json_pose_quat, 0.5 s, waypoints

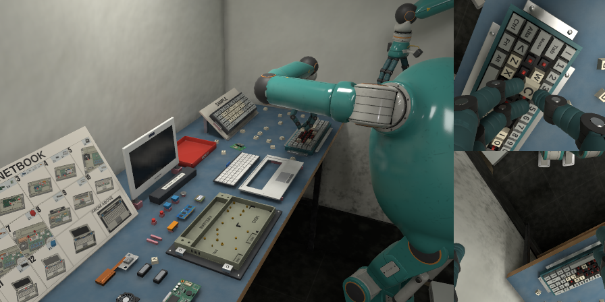R 290 -231 263, 0 0 -100, 0 100 0, 126, tips 0 -75 146, 12 74 147, -12 74 147. L 484 24 86, -1 2 -100, 59 81 1, 5, tips 0 12 146, 12 -13 148, -12 -7 146. Base. Camera -483 1071 710, 72 -51 -46, -58 -81 -2
{"right": {"position": [0.290, -0.231, 0.263], "rotation": [0.000, 0.000, 1.000, -0.001], "gripper": 0.126, "thumb": [0.000, -0.075, 0.146], "index": [0.012, 0.074, 0.147], "middle": [-0.012, 0.074, 0.147]}, "left": {"position": [0.484, 0.024, 0.086], "rotation": [0.006, -0.312, -0.950, -0.007], "gripper": 0.005, "thumb": [0.000, 0.012, 0.146], "index": [0.012, -0.013, 0.148], "middle": [-0.012, -0.007, 0.146]}, "base": [0.000, 0.000, 0.000]}

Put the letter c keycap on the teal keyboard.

{"right": {"rotation": [0.000, 0.000, 1.000, 0.000]}, "left": {"position": [0.475, -0.015, 0.054], "rotation": [0.002, -0.305, -0.952, -0.006], "gripper": 0.000, "thumb": [0.000, 0.009, 0.145], "index": [0.012, -0.009, 0.146]}}
